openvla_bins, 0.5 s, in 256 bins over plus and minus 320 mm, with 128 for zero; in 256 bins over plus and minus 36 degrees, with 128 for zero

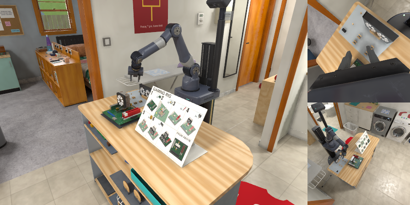R -147 -175 1497, -14 59 79, 99 7 13, 48. Base. Camera 666, -2 -91 -42

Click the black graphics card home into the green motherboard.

144 122 154 161 72 99 111 128 128 128
